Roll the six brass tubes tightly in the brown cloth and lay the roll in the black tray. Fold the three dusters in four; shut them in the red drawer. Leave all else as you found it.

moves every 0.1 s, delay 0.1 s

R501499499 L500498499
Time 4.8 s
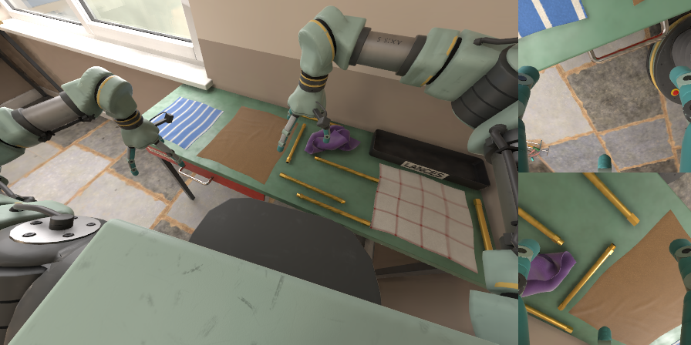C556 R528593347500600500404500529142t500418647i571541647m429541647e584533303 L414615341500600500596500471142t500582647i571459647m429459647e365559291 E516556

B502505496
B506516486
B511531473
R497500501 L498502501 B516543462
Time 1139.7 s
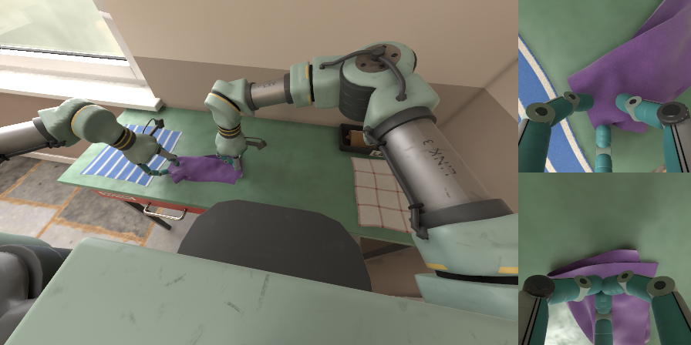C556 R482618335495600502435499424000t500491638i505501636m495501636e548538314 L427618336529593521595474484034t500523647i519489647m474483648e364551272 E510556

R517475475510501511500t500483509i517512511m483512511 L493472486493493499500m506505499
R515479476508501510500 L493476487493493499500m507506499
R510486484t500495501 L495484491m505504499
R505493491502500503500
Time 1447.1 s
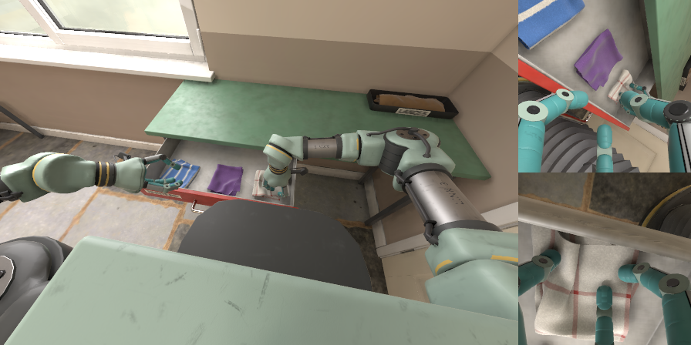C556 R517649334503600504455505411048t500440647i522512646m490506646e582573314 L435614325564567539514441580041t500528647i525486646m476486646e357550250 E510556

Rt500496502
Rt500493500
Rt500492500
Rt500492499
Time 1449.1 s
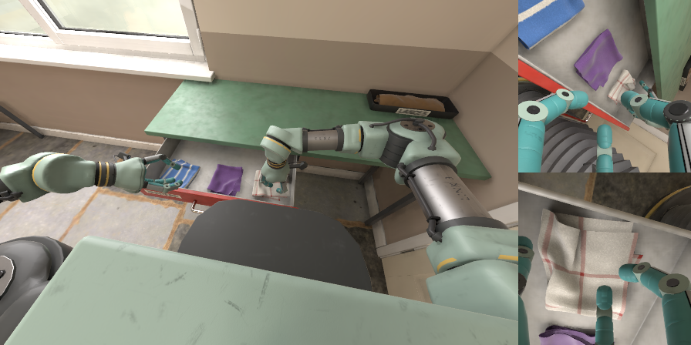C556 R514641334503600504459505409068t500412645i523513647m490506646e580568316 L435614325564567539513441580041t500528647i525486646m476486646e357550250 E510556

R470485502496486498500
R468486502496485498500
R471487501497485499500
R475489501498487499500
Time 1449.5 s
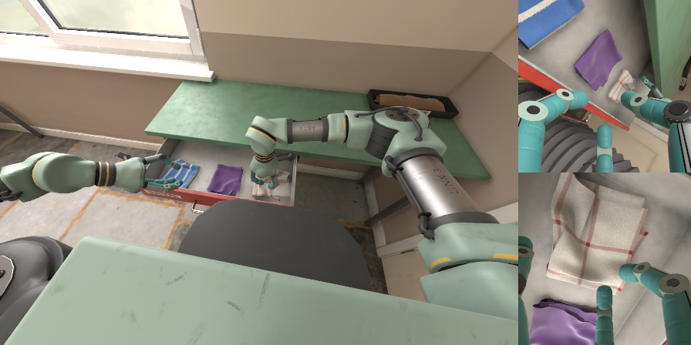C556 R505637335504600501473502404068t500412645i523513647m490506646e571564319 L435614325564567539514441580041t500528647i525486646m476486646e357550250 E510556

R483492500498491500500
R490495500499495500500
hold
hold
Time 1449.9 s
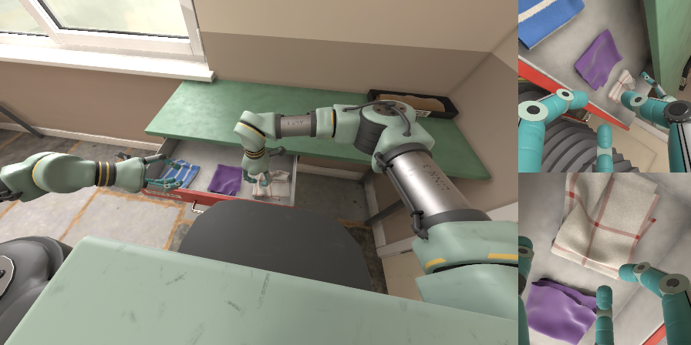C556 R500635335505600499483500401068t500412645i523513647m490506646e564561320 L435614325564567539514441580041t500528647i525486646m476486646e358550250 E510556

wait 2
Rt500508501
hold
Rt500510501
Rt500514501
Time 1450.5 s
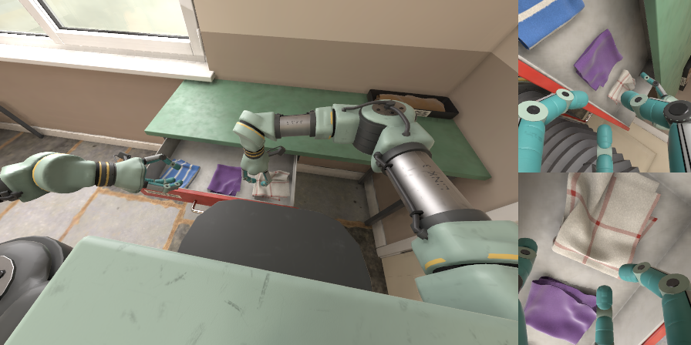C556 R499634335505600499483500401063t500418646i523513647m490506646e564561320 L435614325564567538514441580041t500528647i525486646m476486646e357550250 E510556

hold
hold
hold
hold
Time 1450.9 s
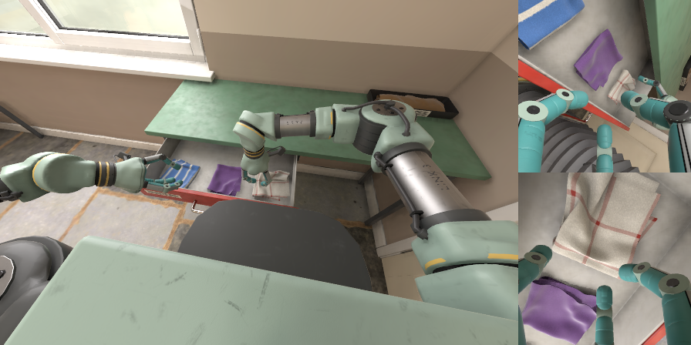C556 R499634335505600499483500401054t500432647i523513647m490506646e564561320 L435614325564567538514441580041t500528647i525486646m476486646e357550250 E510556

hold
R501500499500504500500
R502502498500508501500
R503505498501514501500
R504507497501519502500
R504508497501522502500
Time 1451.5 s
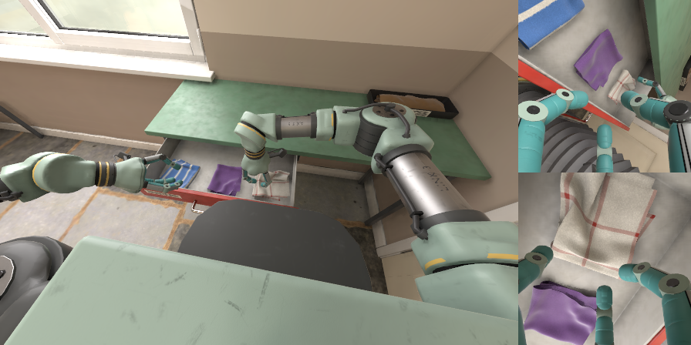C556 R500636335504600499474500403054t500432647i523513647m490506646e564562320 L435614325564567539514441580041t500528647i525486646m476486646e358550250 E510556

R505508496501523503500
R504509497501521503500
R504512497501518502500
R503515498501513501500
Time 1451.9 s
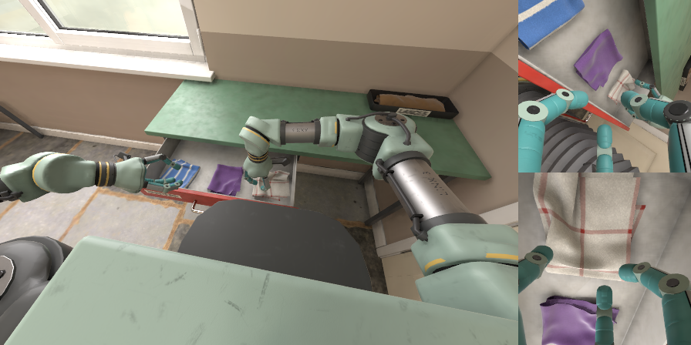C556 R501639334501600499452500412054t500432647i523513647m490506646e567567319 L435614325564567538514441580041t500528647i525486646m476486646e357550250 E510556

R502518498501509501500
R501521499
R501522498
R501520499500501500500
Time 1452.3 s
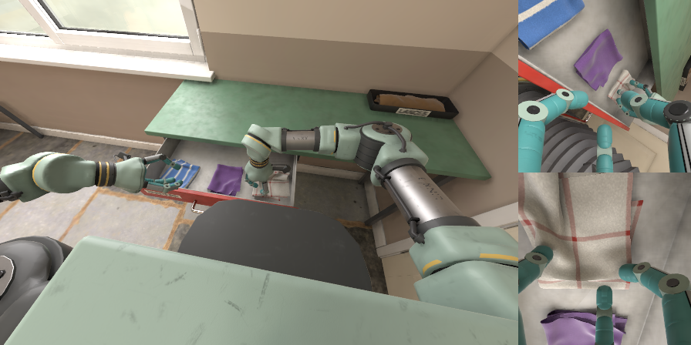C556 R501645334500600500444500417054t500432647i523513647m490506646e568572317 L435614325564567538514441580041t500528647i525486646m476486646e357550250 E510556

R501516499
hold
R500504499
hold
